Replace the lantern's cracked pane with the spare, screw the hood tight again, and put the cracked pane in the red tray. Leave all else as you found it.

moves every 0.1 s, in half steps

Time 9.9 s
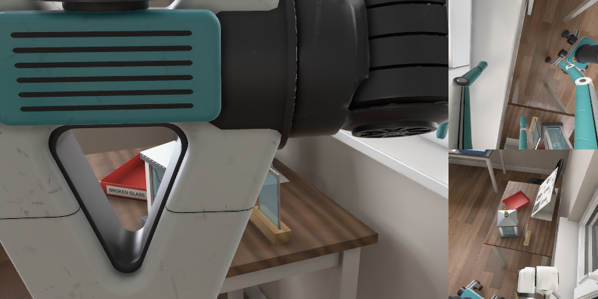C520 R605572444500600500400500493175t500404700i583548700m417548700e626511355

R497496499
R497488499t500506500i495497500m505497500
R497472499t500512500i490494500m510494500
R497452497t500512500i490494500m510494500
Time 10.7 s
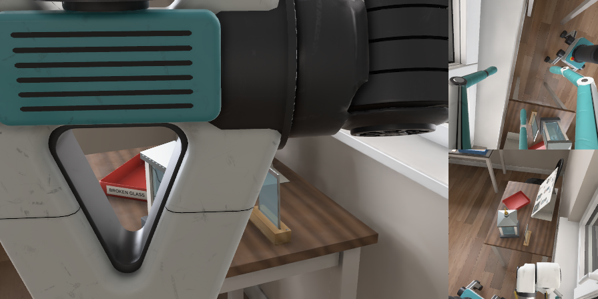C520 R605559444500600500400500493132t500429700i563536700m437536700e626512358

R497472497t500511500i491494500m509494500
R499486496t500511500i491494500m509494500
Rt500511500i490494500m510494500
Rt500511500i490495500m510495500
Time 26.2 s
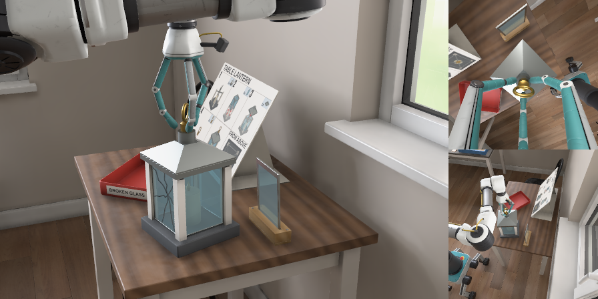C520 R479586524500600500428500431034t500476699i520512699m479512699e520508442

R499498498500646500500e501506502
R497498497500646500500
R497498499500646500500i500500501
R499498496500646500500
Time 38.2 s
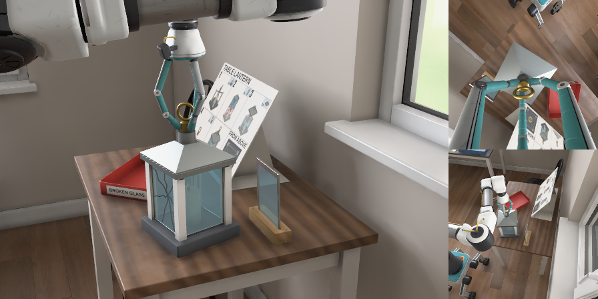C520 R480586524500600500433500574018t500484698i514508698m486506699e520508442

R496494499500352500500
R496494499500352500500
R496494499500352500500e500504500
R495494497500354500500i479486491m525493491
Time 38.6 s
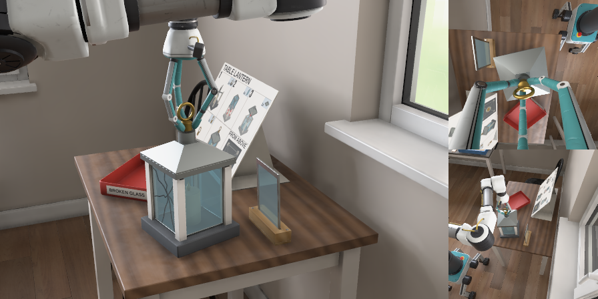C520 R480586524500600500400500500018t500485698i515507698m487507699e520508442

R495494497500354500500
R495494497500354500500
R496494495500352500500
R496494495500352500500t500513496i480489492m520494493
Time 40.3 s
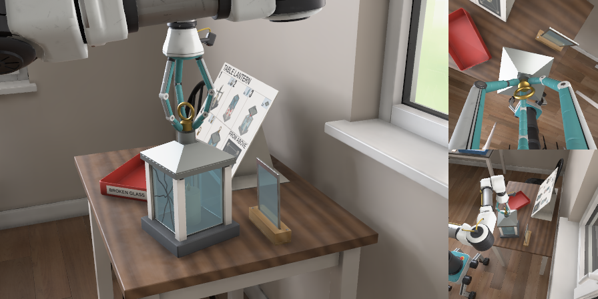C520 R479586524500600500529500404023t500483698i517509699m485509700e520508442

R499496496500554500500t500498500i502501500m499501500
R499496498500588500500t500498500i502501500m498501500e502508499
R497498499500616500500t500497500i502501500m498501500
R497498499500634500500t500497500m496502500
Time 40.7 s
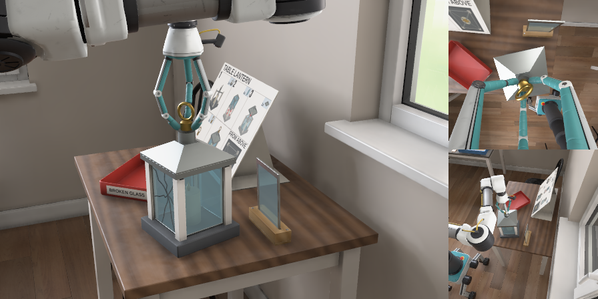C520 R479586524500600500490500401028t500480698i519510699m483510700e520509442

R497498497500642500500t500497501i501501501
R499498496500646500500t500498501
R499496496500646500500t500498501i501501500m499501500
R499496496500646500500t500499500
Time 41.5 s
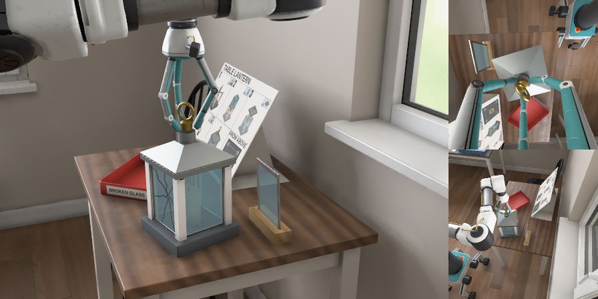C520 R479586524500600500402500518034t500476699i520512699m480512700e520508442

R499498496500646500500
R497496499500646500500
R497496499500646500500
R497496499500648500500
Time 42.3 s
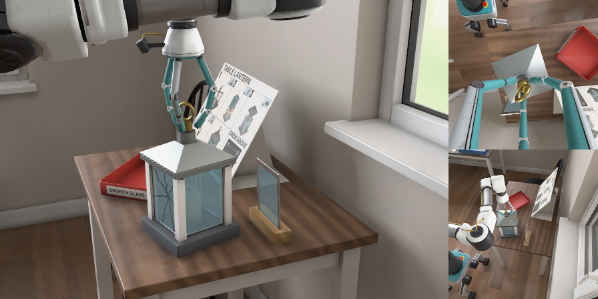C520 R479586524500600500537500593034t500476699i520512699m480512700e520508442

R497496499500646500500e501504497
R499498498500646500500
R499498496500646500500
R499498496500648500500
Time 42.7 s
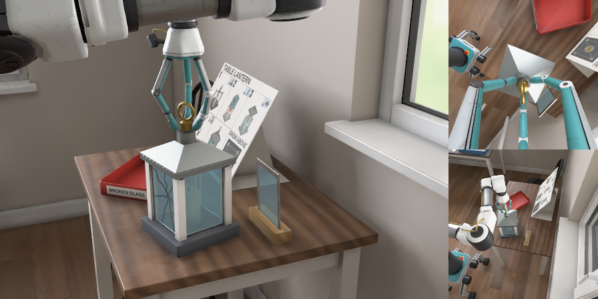C520 R479586524500600500594500535034t500476699i520512699m480512700e520508442

R497496497500648500500
R497496497500640500500
R497496499500600500500
hold
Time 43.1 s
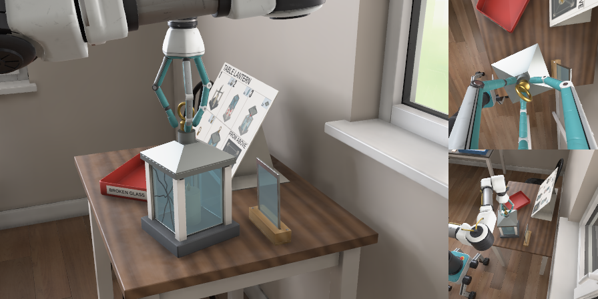C520 R479586524499600500594500466034t500476699i520512699m480512700e520507442

hold
R499498496502506499500
hold
hold
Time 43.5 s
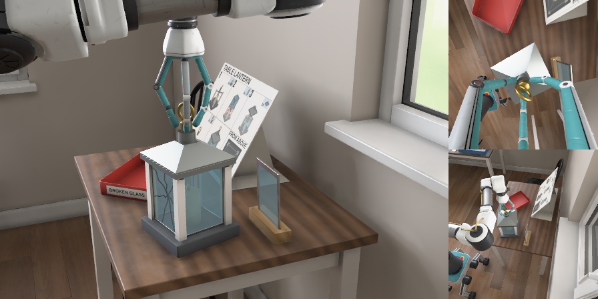C520 R479586524500600500592501461034t500476699i520512699m480512700e520507441

hold
Rt500505500i496497500m505497500
R497496499499498498500
Rt500505500i496497500m505497500
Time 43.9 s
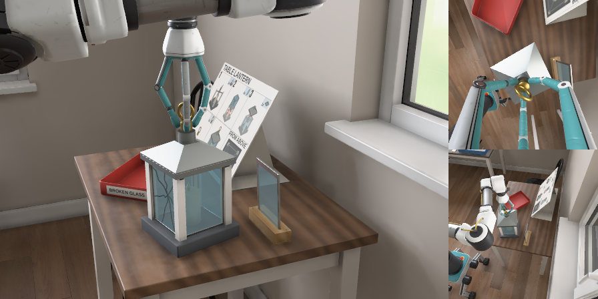C520 R479586524500600500592500462025t500481699i517509699m483510700e520507441

R497496499500494500500t500501500i499500500m501499500
R499498498500484500500t500504498i494497498m507496497
R499498496500470500500t500510497i486492495m515491494
R499498496500444500500t500516494i479488491m524486490
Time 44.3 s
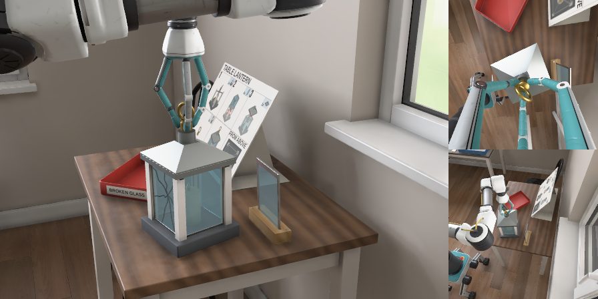C520 R479586524500600500596500472020t500484698i514508699m484507699e520507442

R497496499500418500500t500510497i486491495m517492494e502510499
R497496499500390500500m518494494
R497496499500370500500i487490495
R497496499500360500500
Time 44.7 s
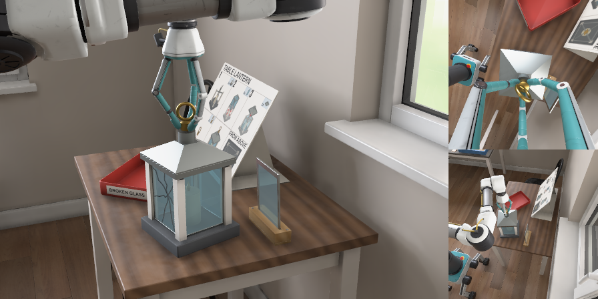C520 R479586524500600500595500533019t500485698i514508699m484507699e520508442

R497496499500354500500t500512496i484489493m521493492
R497496499500354500500t500514495i482488492m523492491
R497496499500354500500t500515495i480486491m526491490
R497496499500354500500
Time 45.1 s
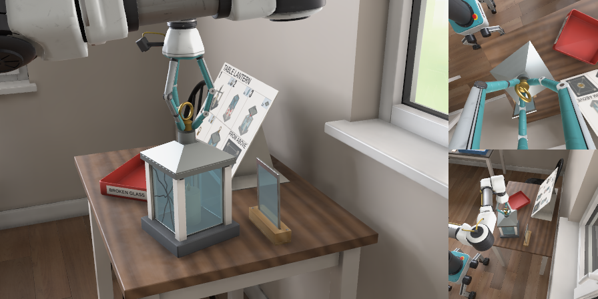C520 R479586524500600500540500592019t500485698i513508698m485507699e520508442

R498496501500352500500
R498496501500352500500
R498496501501352502500
R496496499501354502500e501506497
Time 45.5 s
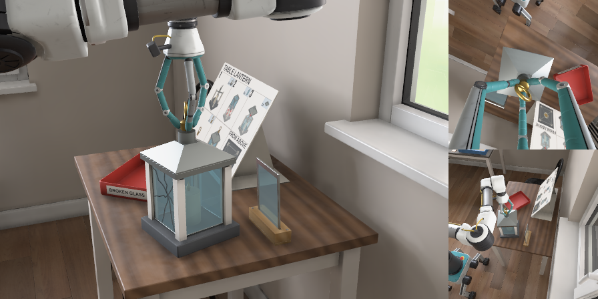C520 R480586524500600500459500591019t500484698i514507698m485507699e520508442

R496496499500354500500
R496496499500354500500m525492491
R496496499500352500500
R496496499500352500500
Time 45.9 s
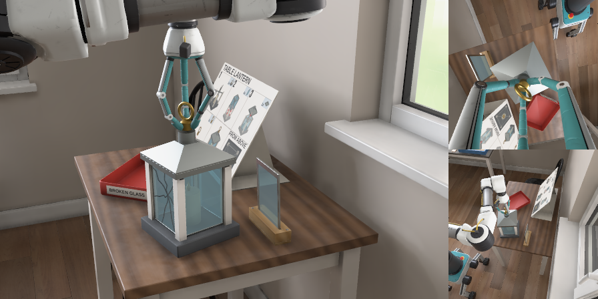C520 R480586524500600500405500531019t500484698i515507699m486507699e520509442

R495496497500352500500
R495496497500352500500t500516494i477489490m523492490
R495496497500354500500
R495496497500354500500
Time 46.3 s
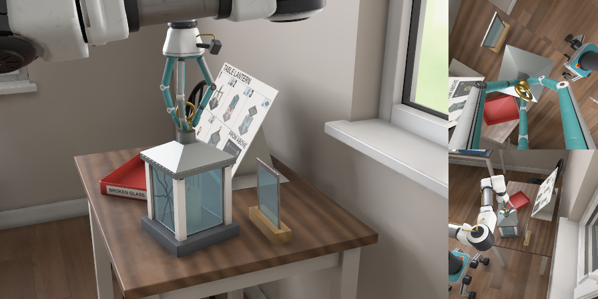C520 R480586524500600500413500450019t500485698i515507699m487508699e520508442

R497494497501354502500e501504497
R497494497501352502500
R497494497501352502500
R497496497502352499500
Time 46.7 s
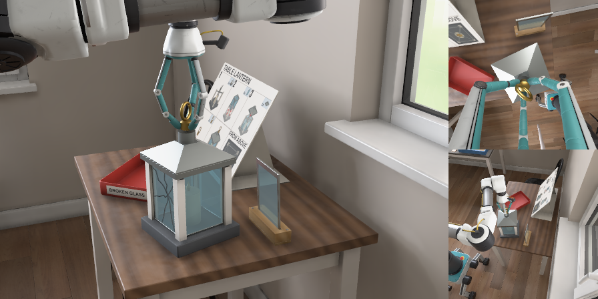C520 R479586524500600500479499402019t500485698i515508699m487508699e520509442

R497496497502360499500
R497494497502400499500t500511497i480490492m519492493
R497494497500444500500t500508498i483492494m516494495
hold
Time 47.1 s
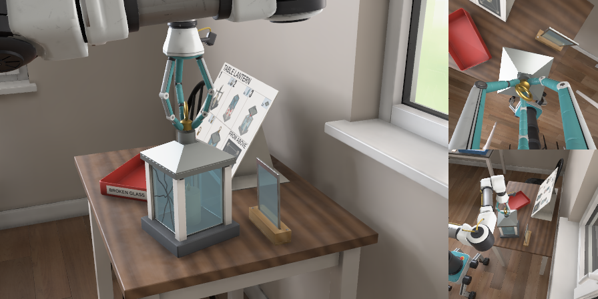C520 R479586524500600500532500405019t500485698i515508699m486509699e520509442

Rm516494494
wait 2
Rt500504499i491496497m508497497
R499496496500504500500t500501500i500500501m500500501
R499496496500512500500t500499500i501500500m499500500
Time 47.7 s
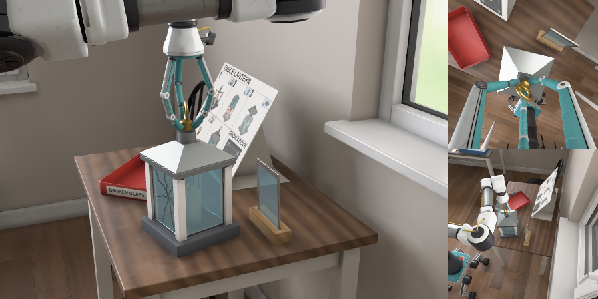C520 R479586524500600500532500405022t500484698i516509700m485509700e520509442

R499496496500526500500t500498500i501501500m499501500
R499498496500556500500i501501499m499501499
R499498498502588499500t500498500i502502500m498502500
R497498499500616500500t500497500i502502500m497502500
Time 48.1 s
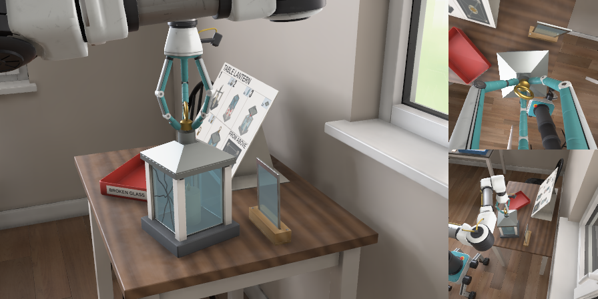C520 R479586524500600500498500400027t500481698i518510699m483511699e520508442

R497498497500634500500i502501500m497501500e500504500
R497498497500642500500t500497500m497501500
R499496496500644500500t500498501i501501500
R499496498500646500500t500498501
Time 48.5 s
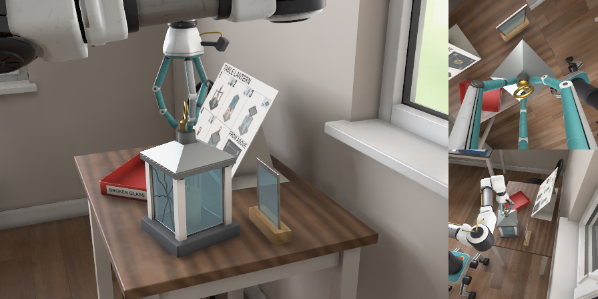C520 R479586524500600500427500431033t500478699i520512699m480512699e520509442

R499496498500646500500
R497498499500646500500t500499500
R497498499500646500500i501500500
R497496497500646500500e501504497
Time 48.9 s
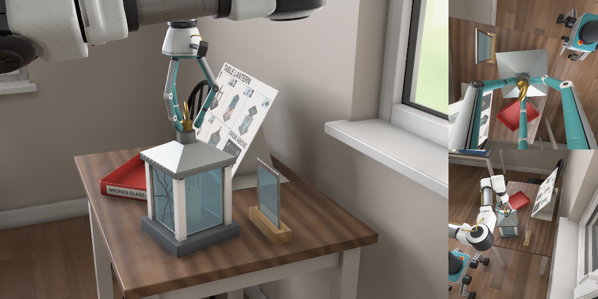C520 R479586524500600500400500507034t500477699i520512699m480512699e520508442

R499496496500648500500
R499498496500648500500
R499498498500646500500
R497498499500646500500
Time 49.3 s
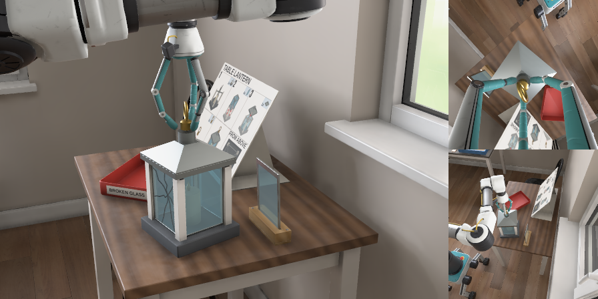C520 R479586524500600500438500579034t500476699i521512699m480512699e520508442

R497496499500646500500
R497496497500646500500
R499498496500646500500
R499496496500646500500e501502497
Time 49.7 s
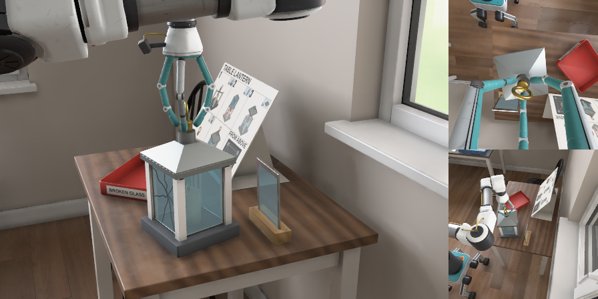C520 R479586524500600500517500599034t500476699i521512699m480512699e520508442

R499496496500648500500
R497496499500648500500
R499498496500646500500
R499498496500646500500
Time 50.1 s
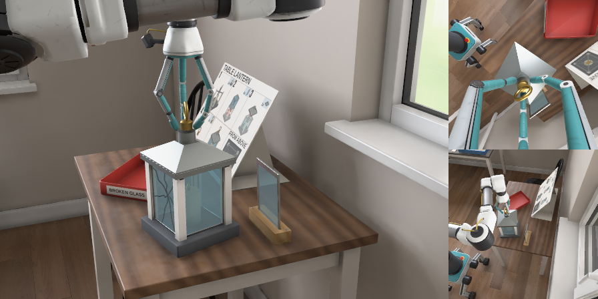C520 R479585524500600499578500562034t500476699i521512699m480512699e520508442

R499498496502646499500
R497496499502646499500
R497496499502640499500e500502500
R497496499500600500500
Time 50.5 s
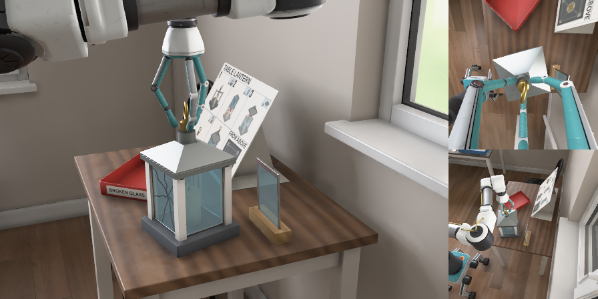C520 R479585524500600500597500476034t500476699i521512699m480512699e520507442

R499498496500556500500
R499498496
hold
hold
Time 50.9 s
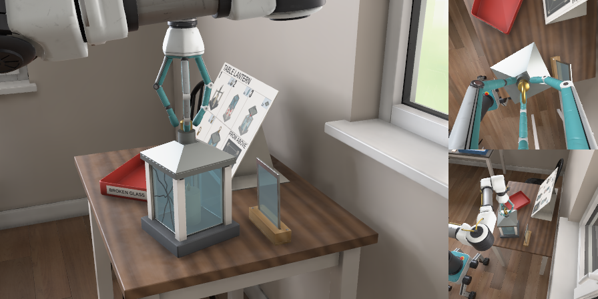C520 R479586524500600500592500461034t500476699i521512699m480512699e520508442

hold
Rt500504500i496498500m504497500
R497496499500498500500
R497496499500496500500t500504500m504497500
R497498499500494500500t500504500i496498500m504498500
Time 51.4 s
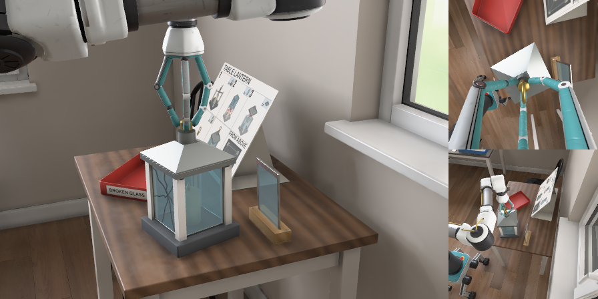C520 R479585524500600500593500462026t500481699i517510699m483509700e520508442

R499498496500484500500t500504500m501500500
R499498496500472500500t500501500m504498499
R499498496500444500500t500506498i491495497m511494496
R497498499500418500500t500511496i485491494m518491493
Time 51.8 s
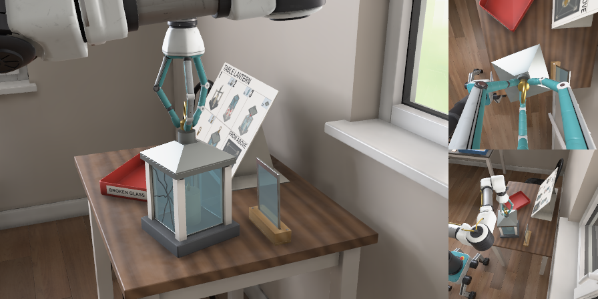C520 R479586524500600500598500482021t500484699i514510699m484507699e520508442

R497496499500390500500t500511496i485490494
R497496499500370500500
R497496499500360500500i485489494m520492493
R497496499501354502500t500512496i483487493m522491492
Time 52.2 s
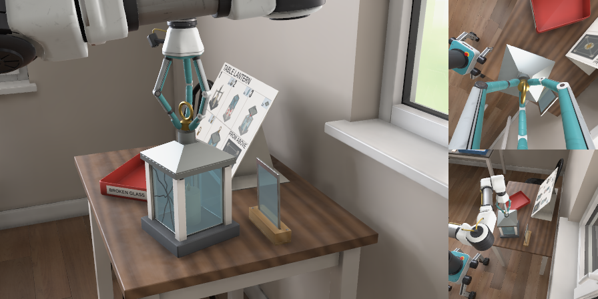C520 R479586524500600499586500551020t500485698i513509699m484507699e520508442

R497496499501354502500t500514494i481486491m525490490e501504497
R497496499501354502500t500515494i480486491m526490490
R497496499502354499500
R497494499502352499500m526491490
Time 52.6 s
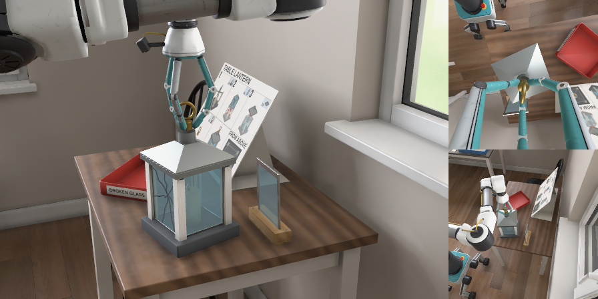C520 R480586524500600500520500598019t500485698i513509699m484506699e520508442

R496494499500352500500
R496494501500352500500
R496496501500354500500
R496494499500354500500e501508502
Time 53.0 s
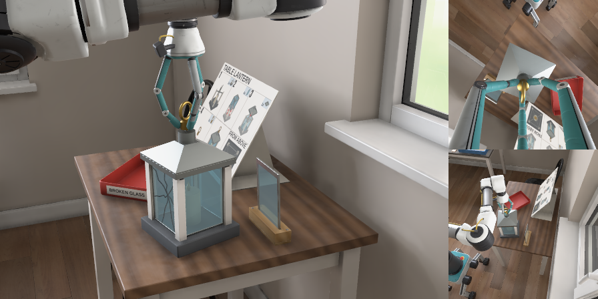C520 R480586524500600500441500581019t500484698i514508699m485506699e520508442

R496494499500354500500
R496494499500352500500
R497494499500352500500i480487491m525492491
R497494497500352500500
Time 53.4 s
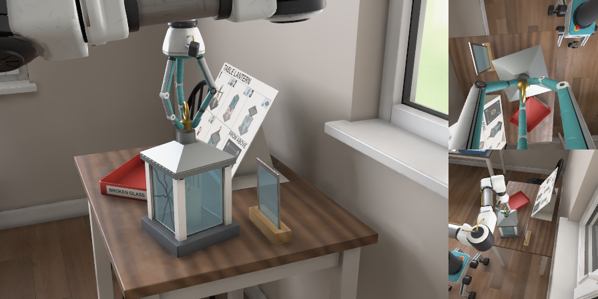C520 R480586524500600500401500510019t500484698i515507699m486506699e520509442

R497494497500354500500
R497494497500354500500
R497496497500354500500i476488490m521490491
R497498497500352500500
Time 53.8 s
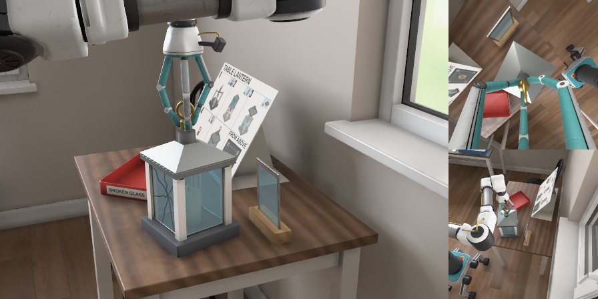C520 R479585524500600500425500434019t500485698i517506699m488508699e520508442

R499498496500352500500i475490490m519488491e501506497
R499496496502352499500
R499496496502354499500
R499494498500362500500i474490490m520488491
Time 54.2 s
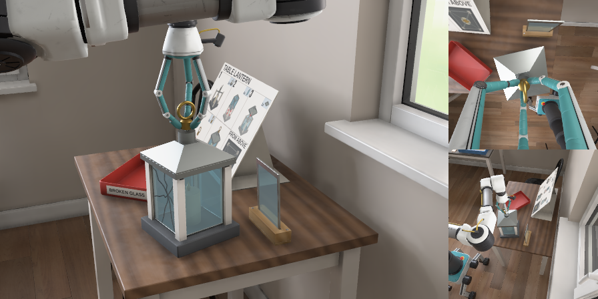C520 R479585524500600500489500401019t500485697i516507699m487508699e520509442

R499496498500400500500
R497496499500444500500
hold
Rt500508498i483492493m515493494
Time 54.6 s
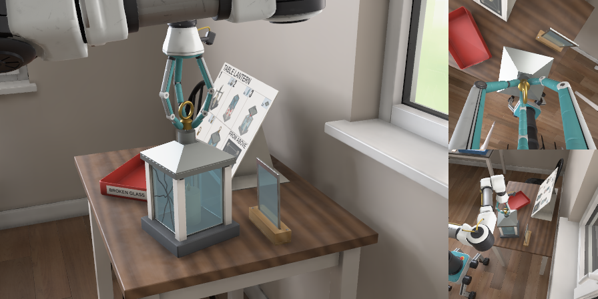C520 R479585524500600500533500405019t500486697i515509699m486507699e520509442

hold
hold
R499494498
R499490498
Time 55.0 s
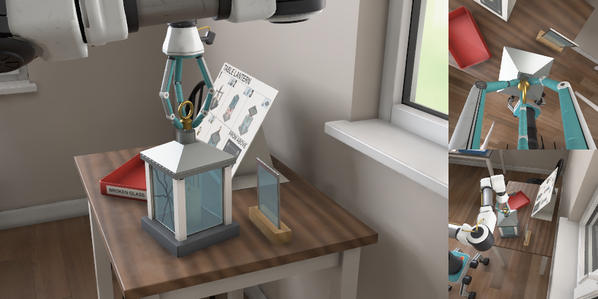C520 R479585524500600500533500406019t500485698i515509699m486507699e520509442

R499486498
R497484497
R497482497
R497482497
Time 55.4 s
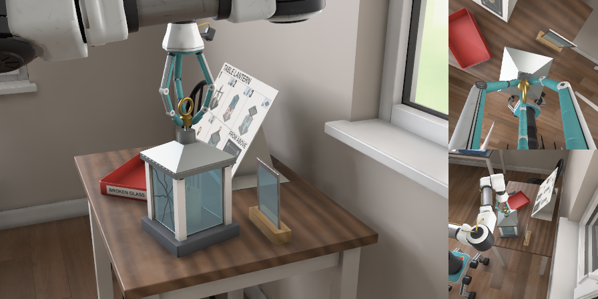C520 R479583524500600500533500406019t500485698i515509699m486507699e520509442

R499484496
R499488496
R499490498
Rt501510497i480491492m518491493
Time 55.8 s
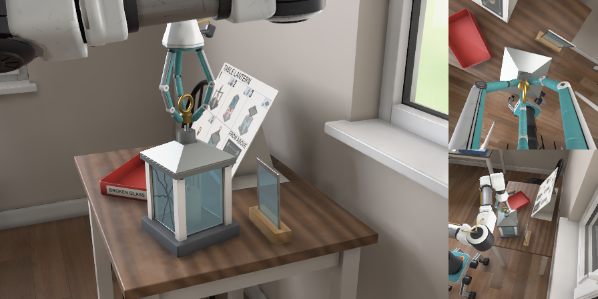C520 R479582524500600500533500405019t500485698i515509699m486507699e520509442

Rt501512496i478489491m521490491
Rt501514496i476488490m523489490
Rt501514496
Rt501514496
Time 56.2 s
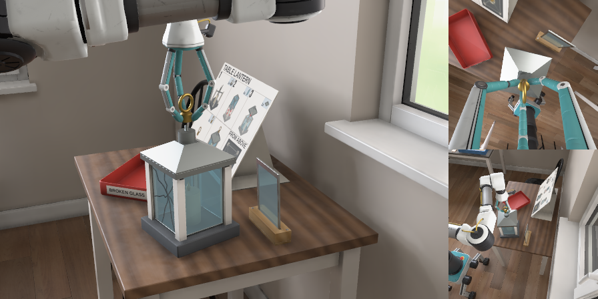C520 R479581524500600500533500406019t500485698i515509699m486507699e520509442

R499494498t501514496
R507482508500506500500
R520472523500512500500
R539478551500524500500
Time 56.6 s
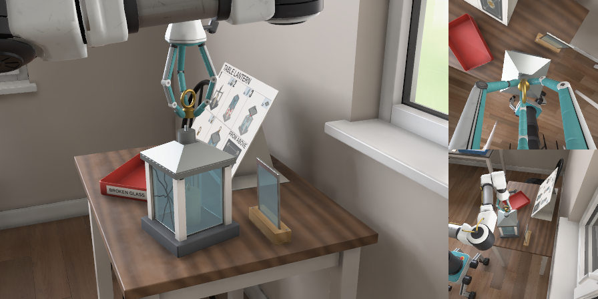C520 R481579527500600500529500404019t500485698i515509699m486507699e520509443

R558494572500534500500
R563518583500544500500
R562536579500548500500
R555548569501550497500
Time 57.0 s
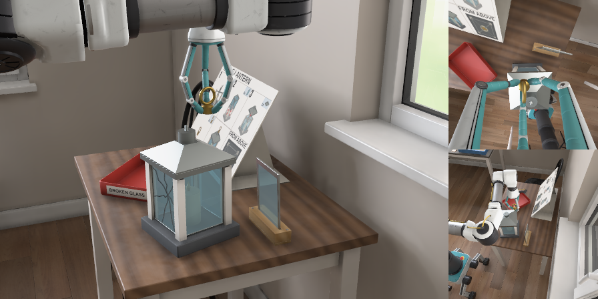C520 R491582540499600499505499400019t500485698i515509699m486507699e518514451

R550554560501550497500
R544560553501550497500
R538566547502548499500
R534568542502548499500
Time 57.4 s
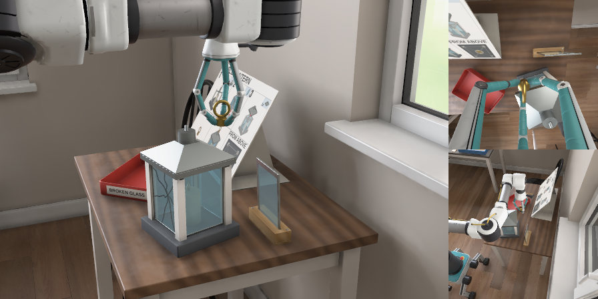C520 R499593550499600499477499403019t500485698i515509699m486507699e515520458

R530570537501550497500
R527574532501550497500
R521578527501550497500
R520580523502550499500
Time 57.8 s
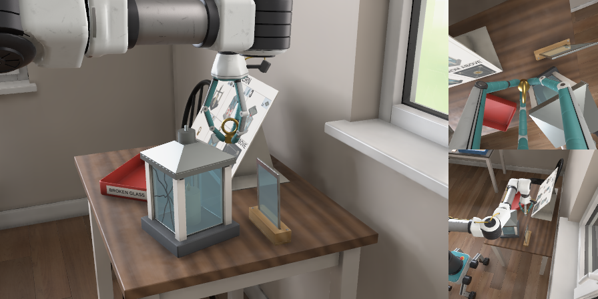C520 R503606555500600499450499413019t500485698i515509699m486507699e512525463

R516584518502550499500
R514588517502550499500t501513495i475488489m523490491
R510596513501550497500e477534532
R510602512501550497500e474540531
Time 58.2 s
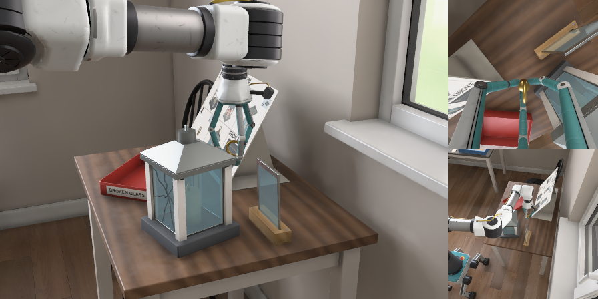C520 R506622559500600499428499431019t500486698i515509698m486507699e509530467

R507608508502548499500
R504610505502542499500
R503606501502536499500
R500586500502524499500
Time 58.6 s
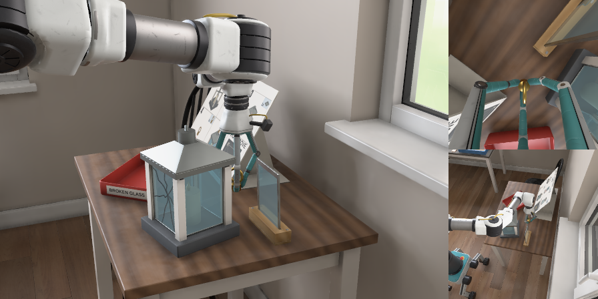C520 R507640560500600500413500450019t500486698i515509698m486507699e505537471

R499564498502514499500
R499542496t501513496i474488489m522489491
R499530496
R499518496
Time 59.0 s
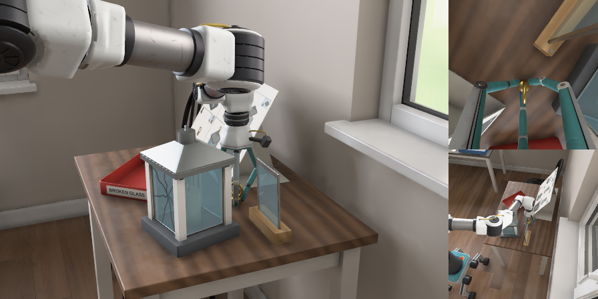C520 R507648560500600500411500454019t500486698i514509698m486507699e503542472

hold
R497502497t501513496i476488490m522490491
Rt501513496i475487489
Rt501513496
Rt501513496i476488490
Rt501513496
Rt501513496
